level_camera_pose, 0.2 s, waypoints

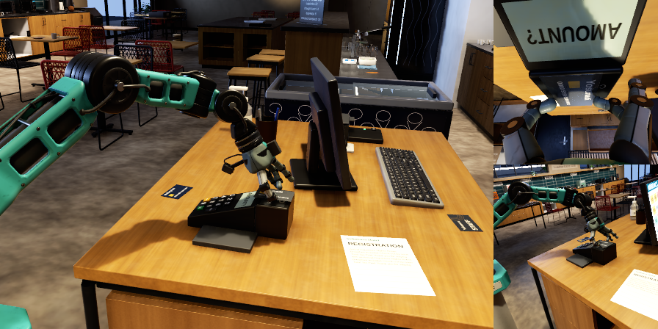R 82 427 939, 51 85 -15, 25 2 97, 47, tips 0 -33 108, 19 74 117, 0 29 109, -19 74 117. Camera 517, 1 36 93, 100 -2 0
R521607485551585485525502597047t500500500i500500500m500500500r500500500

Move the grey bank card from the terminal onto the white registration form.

R520603484551585486525502597031t500511497i500493504m500484494r500493504
